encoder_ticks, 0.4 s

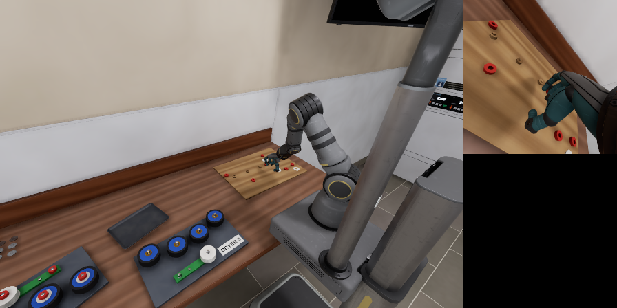R joints -23 35 -46 128 -65 -31 66, 460 -105 882, 0 0 -100, 100 -7 0, 30, tips 13 10 91, 13 69 91, 5 37 62. Torso joints 586. Base. Camera -183 633 1540, 69 -51 -51, -58 -81 3
1785,2442,1521,3499,1310,1699,2802,30,13,10,91,13,69,91,5,37,62,586,0,0,2048

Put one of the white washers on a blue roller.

1940,2588,1546,3368,1303,1614,2816,30,13,9,91,13,69,92,5,36,62,586,0,0,2048
